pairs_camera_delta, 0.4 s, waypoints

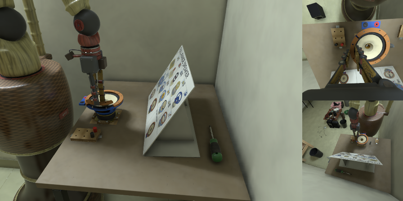R -203 -7 849, 0 87 50, 11 -49 86, 18. Camera 539, -1 -87 -49

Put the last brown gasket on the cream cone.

position x=+0 y=+8 z=+6 rotation rx=-0.2 ry=+0.1 rz=-0.5 grip=-6
